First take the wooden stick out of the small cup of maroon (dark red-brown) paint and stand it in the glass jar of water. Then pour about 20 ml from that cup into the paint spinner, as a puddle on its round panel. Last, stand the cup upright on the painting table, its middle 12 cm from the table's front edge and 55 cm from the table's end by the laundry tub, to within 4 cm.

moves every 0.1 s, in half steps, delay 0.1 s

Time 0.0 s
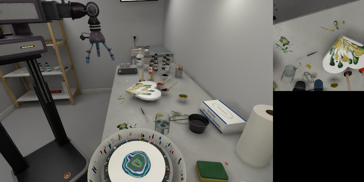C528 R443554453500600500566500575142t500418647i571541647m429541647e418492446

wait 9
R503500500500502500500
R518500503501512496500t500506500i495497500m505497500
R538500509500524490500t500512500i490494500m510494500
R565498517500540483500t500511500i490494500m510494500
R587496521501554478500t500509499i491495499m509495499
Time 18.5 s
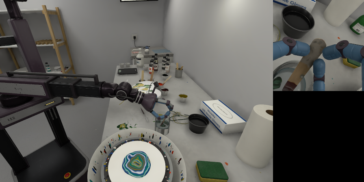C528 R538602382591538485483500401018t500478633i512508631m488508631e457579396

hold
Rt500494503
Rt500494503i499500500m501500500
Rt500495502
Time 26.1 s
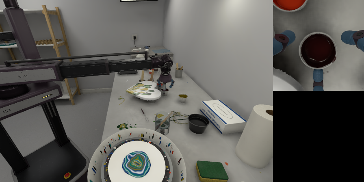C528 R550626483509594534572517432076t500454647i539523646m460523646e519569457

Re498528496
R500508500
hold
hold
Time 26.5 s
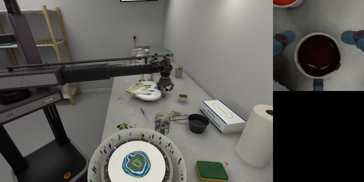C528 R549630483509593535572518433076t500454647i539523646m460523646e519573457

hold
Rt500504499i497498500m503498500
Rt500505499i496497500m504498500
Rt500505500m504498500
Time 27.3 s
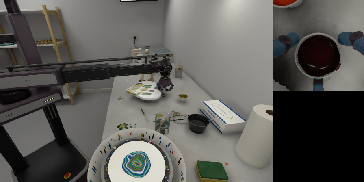C528 R549630483509593534572518433061t500462646i533519647m466519646e519573457

Rt500504500i496498500m504498500
Rt500504500i496498500m504498500
Rt500504500i496497500m504498500
Rt500501500i496497500m501500500
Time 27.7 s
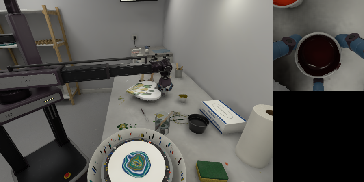C528 R549630483509593534572518433053t500466646i529517647m470518646e519573457

Rt500501500i498499500m502499500
Rt500505499i494497498m506496498
Rt500507498i492496497m509494497
hold
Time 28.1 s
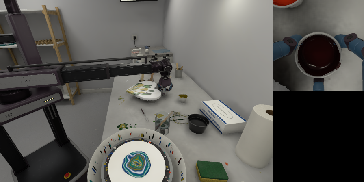C528 R549630483509593534572518433050t500467646i528516647m471517646e519573457

Ri492496498m509495498
Rt500506499i492495498
hold
hold
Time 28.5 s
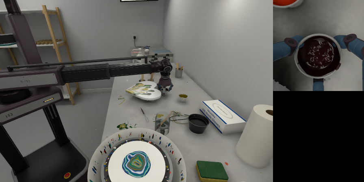C528 R549630483509593534572518433048t500468646i527516646m471516646e519573457

hold
hold
R501494498
R501482498e500484497
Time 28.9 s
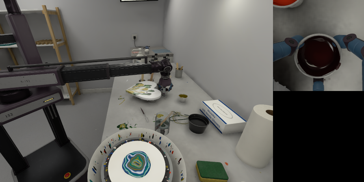C528 R549630483509593534572518433048t500468646i527516646m471516646e519572457

R500466500e500468497
R500450500e498454496
R500436500e498448493
R500430500e496444492
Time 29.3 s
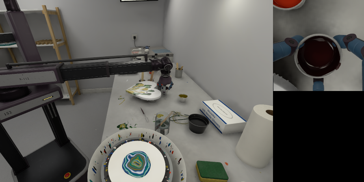C528 R550624483509593535572518433048t500468646i527516646m471516647e519565457

R498430499e498444493
R500432500e498444496
R500432500e500444497
R500434500e498444499
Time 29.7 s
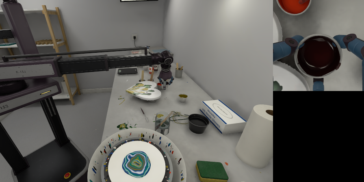C528 R550612483510593536572519433048t500468646i527516646m471516647e519555456

R500432500e498444499
R500434500e498444499
R500440500e499444502
R500450500e501450506
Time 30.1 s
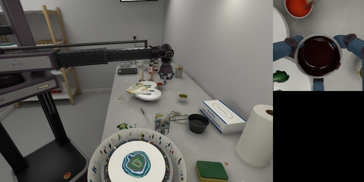C528 R550604483510593536572519433048t500468646i527516646m471516647e519545456

hold
R500486500
hold
hold
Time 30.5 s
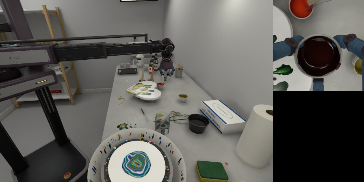C528 R550599483509593535572518433048t500468646i527516646m471516647e519541457

R486500482500502500500
R473500462500504500500
R454500435500506500500
R438500416500508500500
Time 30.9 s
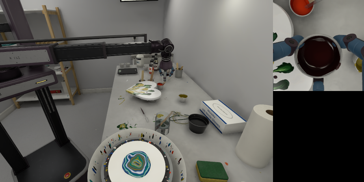C528 R547599479510593534571518432048t500468646i527516646m471516647e515541452

R428500400500508500500
R423500394500510500500
R421500390500510500500
R421500390500510500500
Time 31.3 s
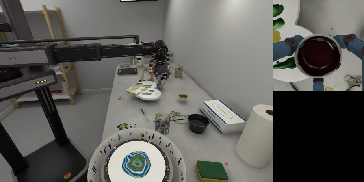C528 R535599462512593534567518428048t500468646i527516646m471516647e501541436

R419500388500510500500
R421500390500512500500
R421500390500512500500
R421500390500514500500
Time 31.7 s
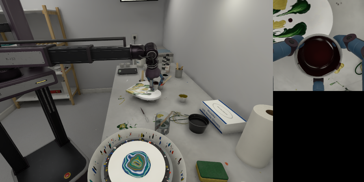C528 R521599442514593533562518424048t500468646i527515646m471516647e485541420

R422500388499514502500
R423500386499514502500
R427500384499514502500
R431500382500516500500
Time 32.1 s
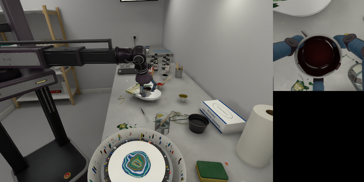C528 R508599422517593532555518419048t500468646i527515646m471516647e471541403

R435500380500516500500
R439500379500516500500
R446502376499518502500
R453502374499518502500
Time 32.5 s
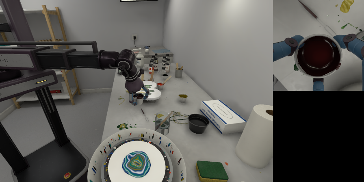C528 R497598401520593531547518414048t500468646i527515646m471516647e459541386

R461502370499520502500
R467500367500520500500
R476500366500520500500i491497497
R484502365497518500500
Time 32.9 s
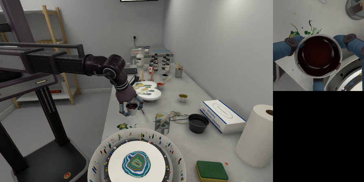C528 R489599376523593528535519408048t500469646i527516646m471516647e452541368

R493504364496518502500
R499506366494518505500
R504510365490516510500i493495498
R509514366486516515500
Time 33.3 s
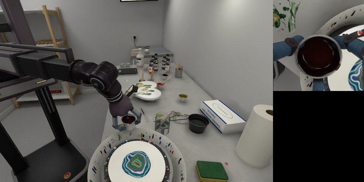C528 R489599355524594523526517405048t500469646i526516646m471516647e452541350

R515516368482516521500
R517516375478514526500
R518512393473512532500
R516508416472508537500
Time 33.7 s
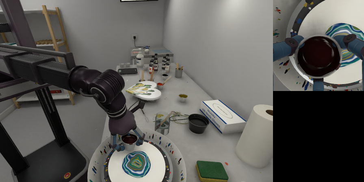C528 R491602332513598511516509402048t500469646i527516646m471516647e463541336

R513502450472506537500
R508498476472502537500t500506498i491495497m510495497
R505494494474502531500
R504490501479500527500
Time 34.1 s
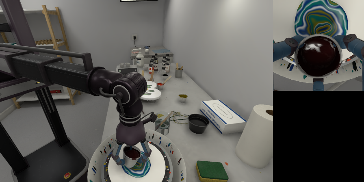C528 R492602322489599493512494401048t500469646i527516646m471517647e477541338

R503488502483500522500
R503488502486500519500
R503486502487500518500
R503486502487500518500
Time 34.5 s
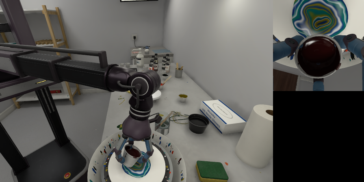C528 R493601322478596484513487402048t500469646i527516646m471517647e484541343

R503484502487500518500
R505484504486500519500
R503480502486500519500
R503480502488500519500
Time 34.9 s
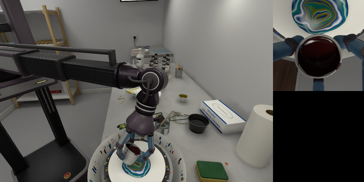C528 R493597323467591475515479403048t500469646i527516646m471517647e490541348

R503478502488500519500
R503478502488500516500
R503480502489500514500
R503482502490500513500
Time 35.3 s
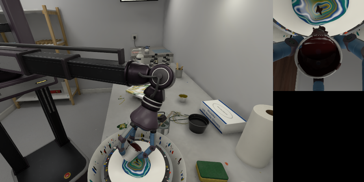C528 R493594323459586470517475405048t500469646i527516646m471517647e496541351

R503486502493500510500
R502490501494500508500
R500494500
hold
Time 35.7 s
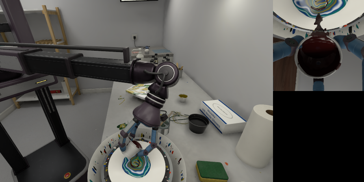C528 R493591323454582466519472406048t500469646i527516646m471517647e498541353

hold
hold
hold
hold
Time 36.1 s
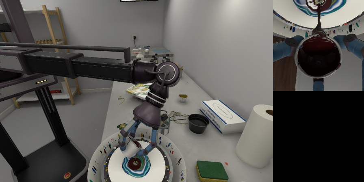C528 R493591323453582466519471406048t500469646i527516646m471517647e499541353

hold
hold
hold
hold
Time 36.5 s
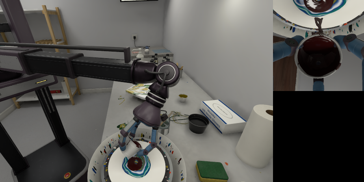C528 R493591323453582466519471406048t500469646i527516646m471517647e499541353

hold
hold
hold
hold
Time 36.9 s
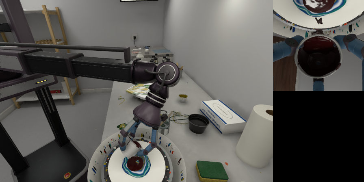C528 R493591323453582466519471406048t500469646i527516646m471517647e499541353

R500502500
R501510498505500494500
R502520497511498486500
R499530494518498476500
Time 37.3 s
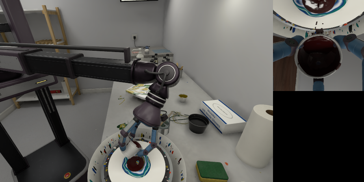C528 R494592323455583467519472406048t500469646i527516646m471517647e497541352

R495534494523500470500
R494536495525500467500
R494534495525500464500
R494528498525500464500
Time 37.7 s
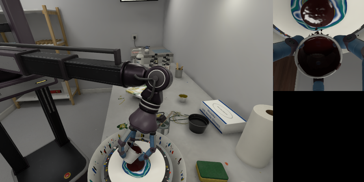C528 R493598322470593479515482403048t500469646i527516646m471517647e487541345

R494522501527502465500
R496516509528502463500
R497510518528502463500
R499502532526502462500
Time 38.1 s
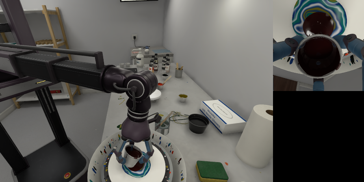C528 R493603323491599494512495401048t500469646i527516646m471517647e475541338

R499496542525504464500
R501492558525504464500
R499486574524506465500
R499482594523508467500
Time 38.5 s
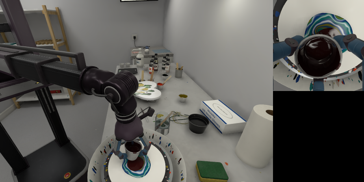C528 R494602334516598511510510401048t500469646i527516646m471517647e462541339

R497480610519508472500
R494486621513510480500
R490492626507510490500
R488498629502510497500
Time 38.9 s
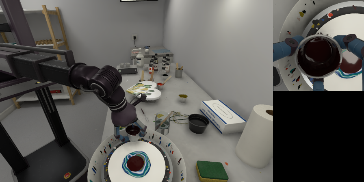C528 R494599351529594518507517402047t500469646i527516646m471517647e453541354

R483498628501510498500
R479500627500510500500
R475500626500512500500
R472500627500510500500
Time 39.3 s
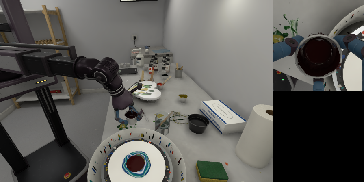C528 R491599374531594517500517402047t500469646i527516646m471517647e447541375

R469500624500510500500
R465500619501510498500
R463500612503510500500
R464500598502510501500
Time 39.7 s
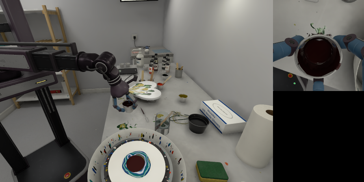C528 R485599395532594514494517402047t500469646i527516646m471517647e440541394

R468500581502508501500
R476500562500506500500
R481500546
R489500527
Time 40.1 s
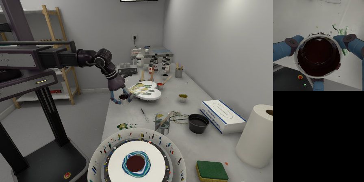C528 R480599409533594513489517402047t500469646i527516646m471517647e434541405

hold
hold
hold
R499500502500502500500
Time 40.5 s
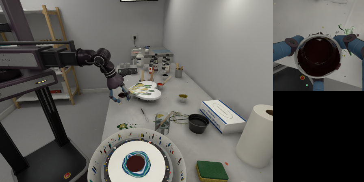C528 R479599411533594513489518402047t500469646i527516646m471517647e434541406

hold
hold
hold
hold
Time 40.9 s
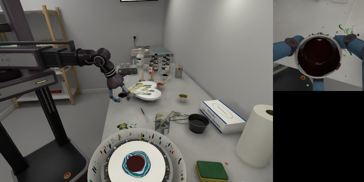C528 R479599411533594513488518402047t500469646i527516646m471517647e434541407

hold
hold
hold
hold
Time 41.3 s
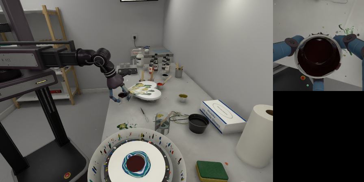C528 R479599411533594513488518402047t500469646i527516646m471517647e434541407

hold
hold
hold
hold
